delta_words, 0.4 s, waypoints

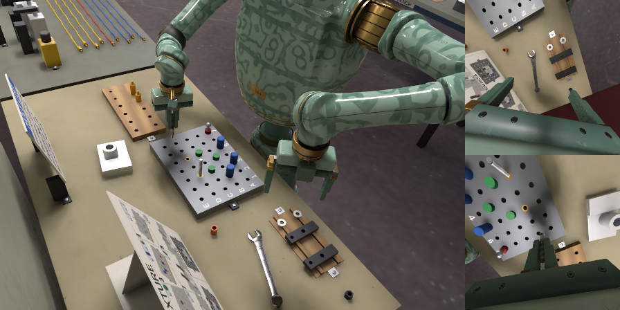R -114 699 842, -1 100 0, -93 -1 -36, 8. L 194 575 500, 1 100 0, 99 -1 -10, 110. Base. Camera 1681, 7 69 72, 99 -10 0

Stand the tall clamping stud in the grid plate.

R right 50 down 20 near 52 ccw 11 close 8 L right 0 tipaway 0 B500500500
